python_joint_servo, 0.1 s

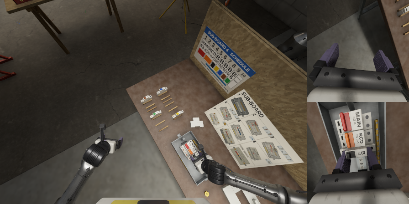R joints -9 62 -66 122 -7 -46 55, 167 -261 81, 33 20 -92, 50 -87 -1, 45. L joints -29 27 -16 134 5 -74 23, 264 233 174, 42 -6 -90, -13 -99 0, 94. Torso joints 648. Base. Head 0 69. Camera 216 0 891, 36 0 -93, 0 -100 0
right.servo_j([-0.161, 1.077, -1.155, 2.131, -0.126, -0.801, 0.953])
right.gripper.move(0.045)
left.servo_j([-0.506, 0.477, -0.273, 2.347, 0.094, -1.295, 0.399])
left.gripper.move(0.094)
torso.move(0.648)
base.move(0.000, 0.000, 0.000)
head.move(0.001, 1.202)

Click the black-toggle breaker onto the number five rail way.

right.servo_j([-0.163, 1.054, -1.155, 2.086, -0.135, -0.777, 0.952])
right.gripper.move(0.030)
